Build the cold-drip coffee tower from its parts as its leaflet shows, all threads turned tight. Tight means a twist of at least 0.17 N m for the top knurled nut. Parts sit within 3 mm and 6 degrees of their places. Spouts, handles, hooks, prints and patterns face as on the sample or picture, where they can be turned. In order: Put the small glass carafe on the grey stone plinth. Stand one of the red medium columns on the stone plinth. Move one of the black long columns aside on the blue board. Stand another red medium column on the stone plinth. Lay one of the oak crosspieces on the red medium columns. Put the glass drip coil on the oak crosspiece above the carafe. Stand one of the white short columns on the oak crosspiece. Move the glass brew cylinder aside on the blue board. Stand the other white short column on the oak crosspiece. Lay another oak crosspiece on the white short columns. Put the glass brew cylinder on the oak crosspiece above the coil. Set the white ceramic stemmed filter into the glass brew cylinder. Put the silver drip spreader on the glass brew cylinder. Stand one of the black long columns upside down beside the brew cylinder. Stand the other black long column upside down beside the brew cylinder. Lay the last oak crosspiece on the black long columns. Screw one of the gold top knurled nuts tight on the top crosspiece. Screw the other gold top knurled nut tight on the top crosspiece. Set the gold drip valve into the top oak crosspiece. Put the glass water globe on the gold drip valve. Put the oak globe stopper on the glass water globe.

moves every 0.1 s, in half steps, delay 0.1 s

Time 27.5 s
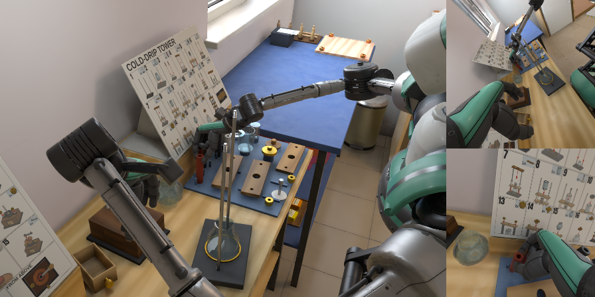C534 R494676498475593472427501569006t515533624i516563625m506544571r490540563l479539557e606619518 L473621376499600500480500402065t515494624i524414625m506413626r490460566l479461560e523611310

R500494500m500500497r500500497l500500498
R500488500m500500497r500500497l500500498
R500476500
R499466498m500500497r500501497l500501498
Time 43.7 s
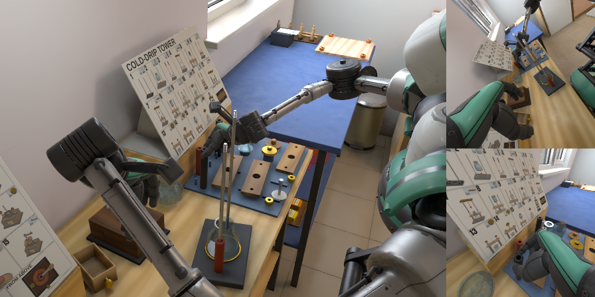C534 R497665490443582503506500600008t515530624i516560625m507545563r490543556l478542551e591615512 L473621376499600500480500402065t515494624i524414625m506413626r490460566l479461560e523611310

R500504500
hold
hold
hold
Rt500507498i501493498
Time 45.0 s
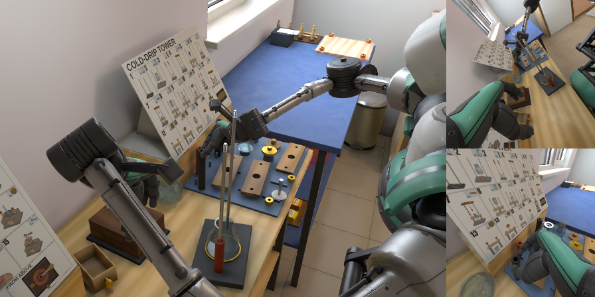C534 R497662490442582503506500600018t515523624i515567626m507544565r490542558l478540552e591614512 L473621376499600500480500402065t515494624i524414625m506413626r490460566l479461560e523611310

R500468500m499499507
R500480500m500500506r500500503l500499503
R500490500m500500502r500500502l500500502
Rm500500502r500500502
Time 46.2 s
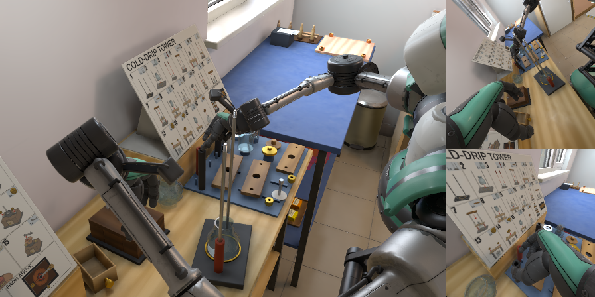C534 R497657491443582503506500600022t515521624i515572626m506544574r490541566l478539560e592612513 L473621376499600500480500402065t515494624i524414625m506413626r490460566l479461560e523611310

R500498507
R499498517
R496500535
R492508552e516492511
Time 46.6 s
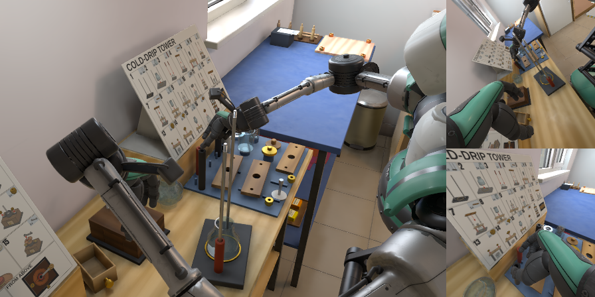C534 R497657493443582503506500600022t515521624i515572626m506544574r490541566l478539560e592612513 L473621376499600500480500402065t515494624i524414625m506413626r490460566l479461560e523611310

R489522561499500498500
R488534560
R489542550
R491544534
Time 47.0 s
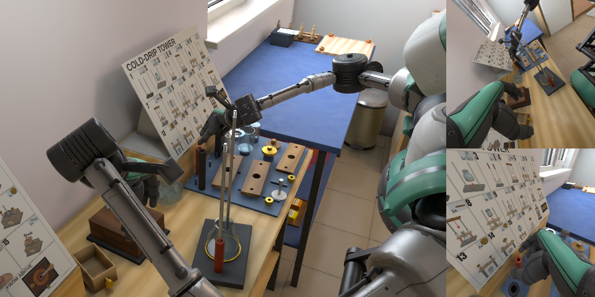C534 R494662505443582503506501600022t515521624i515572626m506544574r490541566l478539560e595612515 L473621376499600500480500402065t515494624i524414625m506413626r490460566l479461560e523611310

R496536519
R498522508
R499512503
hold
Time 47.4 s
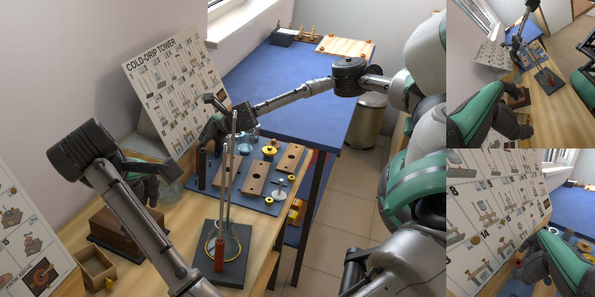C534 R493669508443582503506501600022t515521624i515572626m506544574r490541566l478539560e596614515 L473621376499600500480500402065t515494624i524414625m506413626r490460566l479461560e523611310

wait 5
R500500500
hold
hold
hold
R500502500
R500506500
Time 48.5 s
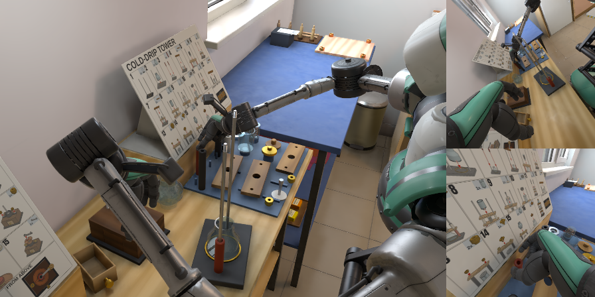C534 R493669508443582503506501600022t515521624i515572626m506544574r490541566l478539560e596615514 L473621376499600500480500402065t515494624i524414625m506413626r490460566l479461560e523611310

R502514499
R503520501
R503524501
R501522502e495502496
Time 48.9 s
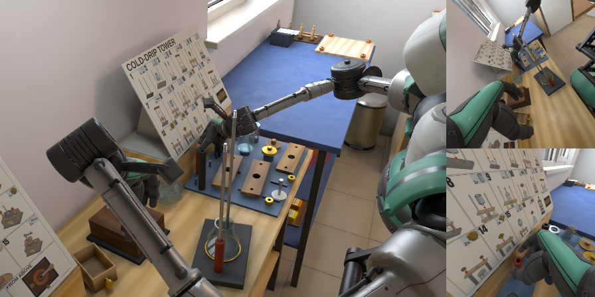C534 R493672508443582503506501600022t515521624i515572626m506544574r490541566l478539560e596616514 L473621376499600500480500402065t515494624i524414625m506413626r490460566l479461560e523611310

R500516500
R500506500
hold
hold
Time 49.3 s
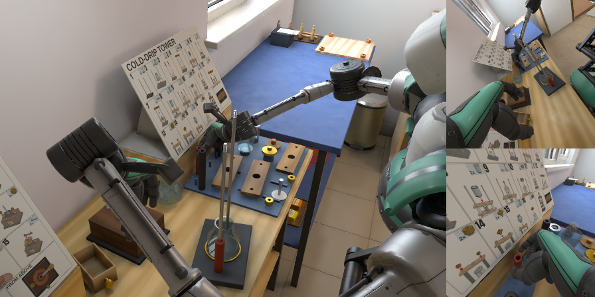C534 R493675509443582503506501600022t515521624i515572626m506544574r490541566l478539560e595616514 L473621376499600500480500402065t515494624i524414625m506413626r490460566l479461560e523611310

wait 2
R500500500t500505500i501493499
R500502500
Ri500494500
Rt500504500i500496500
R500500500i500496500
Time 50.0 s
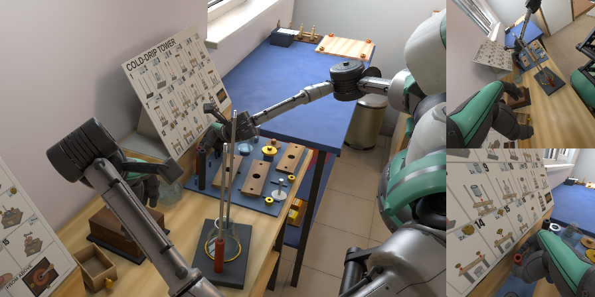C534 R493676509443582503506501600013t515526624i515565625m506544574r490541566l478539560e595617514 L473621376499600500480500402065t515494624i524414625m506413626r490460566l479461560e523611310

Rt500504500i501495500
Rt499504500i500496500
Rt500501500i500499500
Rt500506498i500494498m500500499r500500499l501500499
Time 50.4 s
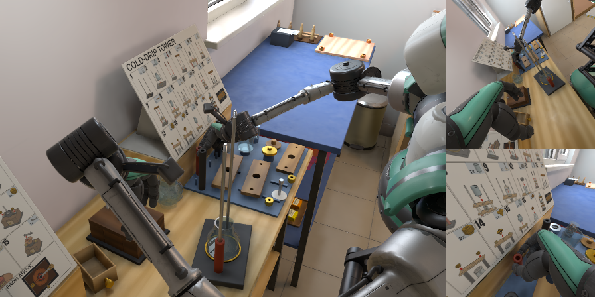C534 R493676509443582503506501600009t515529625i516562626m506544574r490541566l478539560e595617514 L473621376499600500480500402065t515494624i524414625m506413626r490460566l479461560e523611310

Rt501511497i502489496m500500497r500500497l501500497
Rt501514496i502487495
R500496500m500500497r500500497l501500497
R502490499t502514496i502487496m500500497r500500497l501501497
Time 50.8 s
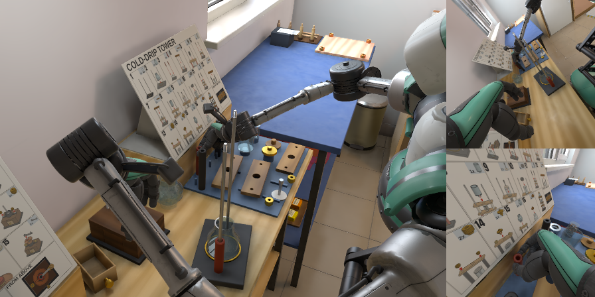C534 R493676509443582503506501600007t515530624i516560625m506544572r490541564l479539557e595617514 L473621376499600500480500402065t515494624i524414625m506413626r490460566l479461560e523611310

R502476499m500500497r500500497
R502466499m500500497r500500497l500500498
R501452497500498500500m500500497r500500497l500500498
R505442492500496500500
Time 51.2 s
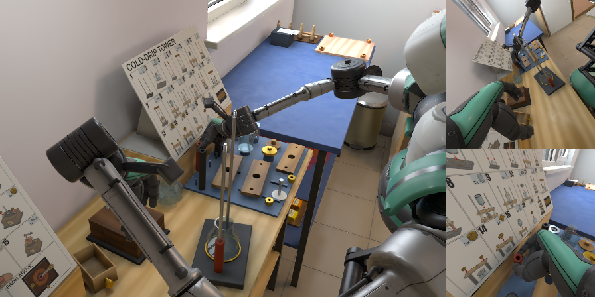C534 R493671508443582503506501600007t515530624i516560625m507544568r490541560l479539554e596615514 L473621376499600500480500402065t515494624i524414625m506413626r490460566l479461560e523611310

R511428484500490500500m500500497r500501497l500501498e517468515
R517418475500484500500e526462519
R524406466500478500500m500500497l500501499e531462519
R526400462500476500500r499501499l500501499e535464518
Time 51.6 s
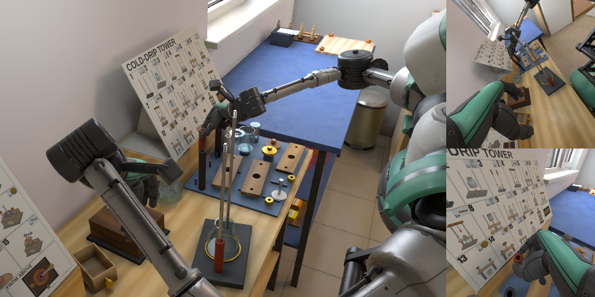C534 R496655504443582498497500600007t515530624i516560625m507544565r490541557l479540552e599610517 L473621376499600500480500402065t515494624i524414625m506413626r490460566l479461560e523611310

R528398459500474500500e537464517
R528398459500474500500e532464513
R528396459500474500500e527464509
R526398458499472498500e523466507
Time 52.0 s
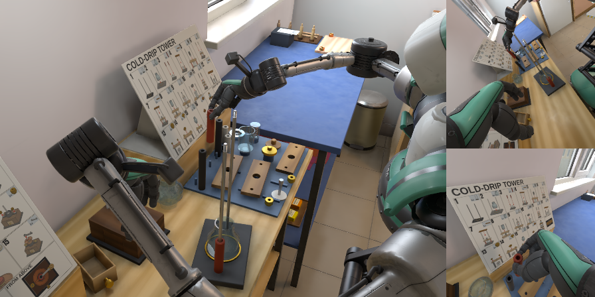C534 R502634495444582488479500598007t515530624i516560625m507544563r490542556l478541551e606602520 L473621376499600500480500402065t515494624i524414625m506413626r490460566l479461560e523611310

R525398454500472500500e519464504
R525402449500470500500
R521408440500468500500
R517414433499468498500
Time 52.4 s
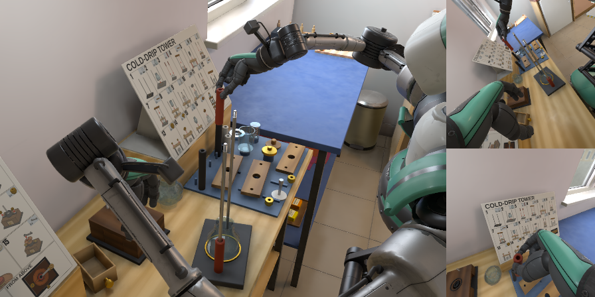C534 R507614485448582477459500591007t515530624i516560625m507544563r490542556l478541551e610595522 L473621376499600500480500402065t515494624i524414625m506413626r490460566l479461560e523611310

R515416427500466500500
R514418425500464500500
R515420422500464500500
R514420420498466501500e473466486
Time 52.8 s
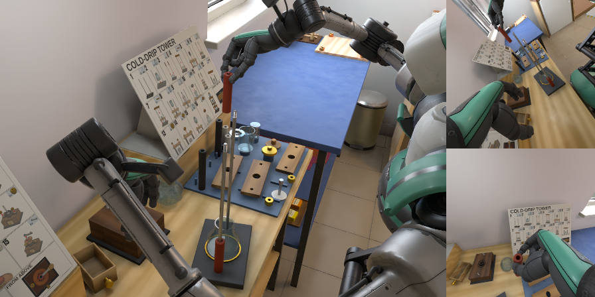C534 R511597469456583465438500579007t515530624i516560625m507544563r490542556l478541551e608590520 L473621376499600500480500402065t515494624i524414625m506413626r490460566l479461560e523611310

R513426419498470501500e469464481
R509436421500476500500e462464477
R508458429499484498500e462472477
R504472443
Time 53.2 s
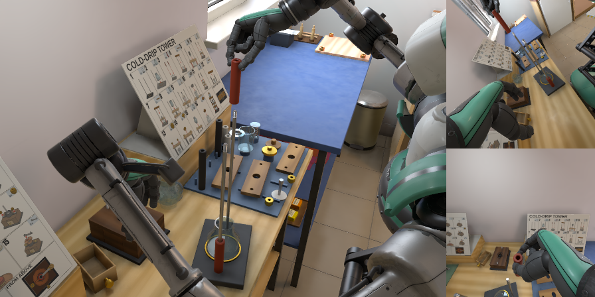C534 R514583453464583457424500565007t515530624i516560625m507544563r490542556l478541551e601582517 L473621376499600500480500402065t515494624i524414625m506413626r490460566l479461560e523611310

R503488463498496501500
R502502480
R500504493
R502504499
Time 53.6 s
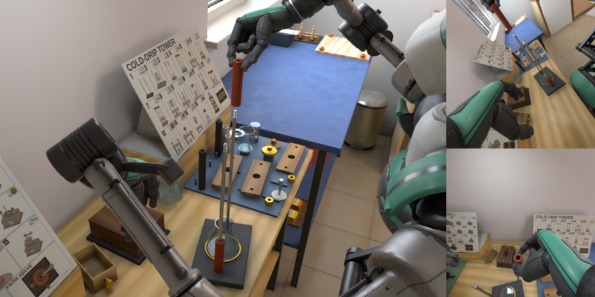C534 R514581446465582456422501563007t515530624i516560625m507544563r490542556l478541551e596579514 L473621376499600500480500402065t515494624i524414625m506413626r490460566l479461560e523611310

hold
R500500500
R500500500
hold
hold
